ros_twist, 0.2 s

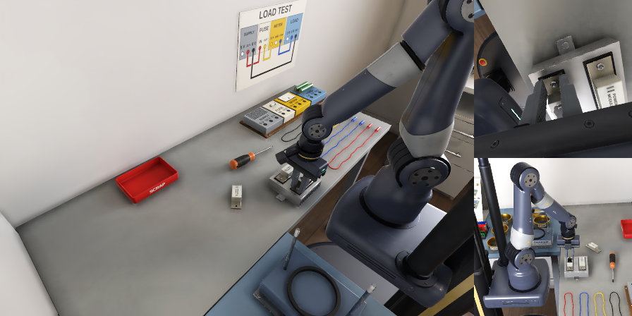R 282 150 57, 0 0 -100, 100 -9 0, 20. Base. Camera 51 693 637, 50 -57 -65, -72 -69 5

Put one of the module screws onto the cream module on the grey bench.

twist: {linear: {x: -0.001, y: -0.002, z: 0.002}, angular: {x: 0.00, y: 0.00, z: -0.02}}
gripper: {position: 0.000}
cmd_vel: {linear: {x: 0.000, y: 0.000}, angular: {z: 0.00}}
